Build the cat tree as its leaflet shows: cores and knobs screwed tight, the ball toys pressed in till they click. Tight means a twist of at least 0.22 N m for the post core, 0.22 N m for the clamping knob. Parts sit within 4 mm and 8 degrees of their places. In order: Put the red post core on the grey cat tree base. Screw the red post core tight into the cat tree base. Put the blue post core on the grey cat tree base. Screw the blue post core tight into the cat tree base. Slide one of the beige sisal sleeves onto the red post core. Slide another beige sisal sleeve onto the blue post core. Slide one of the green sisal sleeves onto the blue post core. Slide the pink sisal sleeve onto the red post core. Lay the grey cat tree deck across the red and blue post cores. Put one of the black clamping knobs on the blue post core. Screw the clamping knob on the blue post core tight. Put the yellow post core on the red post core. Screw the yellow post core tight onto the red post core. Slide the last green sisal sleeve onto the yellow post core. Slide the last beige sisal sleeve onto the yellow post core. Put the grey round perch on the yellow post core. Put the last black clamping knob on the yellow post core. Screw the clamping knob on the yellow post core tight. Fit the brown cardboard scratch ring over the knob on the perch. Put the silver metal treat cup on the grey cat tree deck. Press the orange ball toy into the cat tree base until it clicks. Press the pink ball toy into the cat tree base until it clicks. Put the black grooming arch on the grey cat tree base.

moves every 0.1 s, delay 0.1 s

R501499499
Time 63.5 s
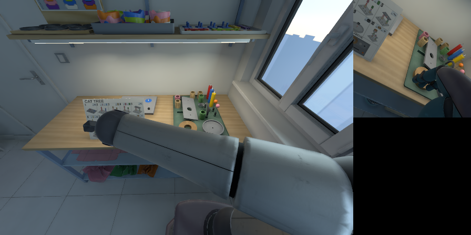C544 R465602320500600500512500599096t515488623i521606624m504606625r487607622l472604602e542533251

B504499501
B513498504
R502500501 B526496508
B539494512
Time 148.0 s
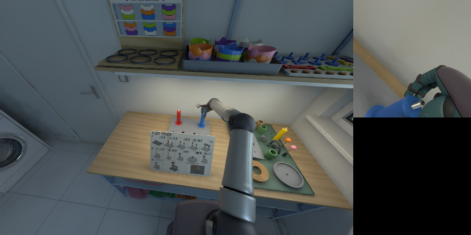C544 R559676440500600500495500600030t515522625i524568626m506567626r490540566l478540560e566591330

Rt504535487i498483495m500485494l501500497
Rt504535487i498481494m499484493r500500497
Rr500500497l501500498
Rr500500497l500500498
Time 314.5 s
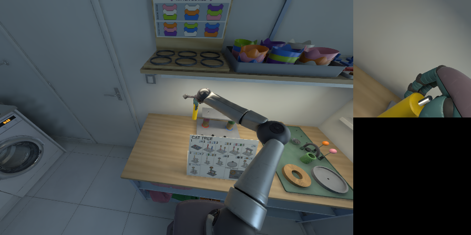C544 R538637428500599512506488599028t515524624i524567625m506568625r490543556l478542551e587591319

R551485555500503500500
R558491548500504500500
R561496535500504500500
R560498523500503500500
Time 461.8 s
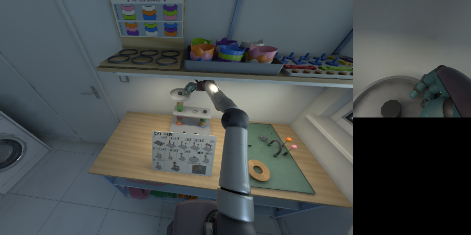C544 R512625452434574509507494600026t515519624i515574625m506544574r490540566l479539559e554587331

R463498500
R464501495t505505500
R472501488t506509500
R489500479
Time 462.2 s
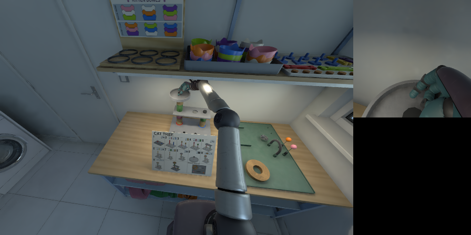C544 R502625453434574509507494600027t515517624i515575625m506544574r490540566l479539559e549586332

R504497474t500501500
R518499477t499499500
R528499485
R535499491
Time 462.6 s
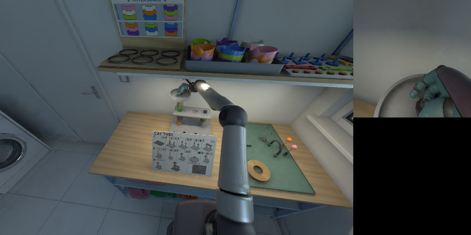C544 R502625446434574510508493599025t516519624i515575625m506544574r490540566l479539559e555577327

R538499496
R538499503i499493500
R530498511i499489499
R513499519
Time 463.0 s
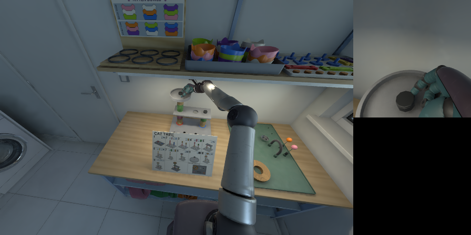C544 R512625445434574510507493600027t515519624i515578626m506544574r490540566l479539559e560577325

R498500523i500499500
R483501518i500502500
R473499510
R466499504i500501500
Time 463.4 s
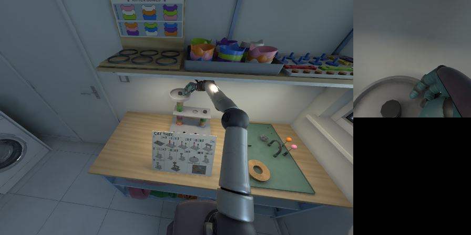C544 R512625452434574509507494600026t515519624i515574625m506544574r490540566l479539559e554587331

R463498500
R462501494
R468502488t510507501
R491501487t506508500
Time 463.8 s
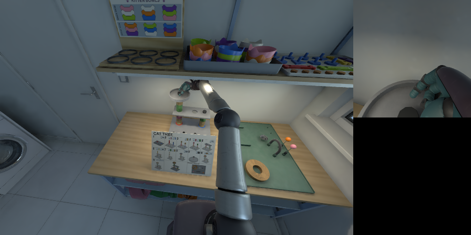C544 R502625453434574509507494600029t513516624i515575625m506544574r490540566l479539559e549586332

R514498488t501502500
R524499492
R524498496
R515499497t499499500
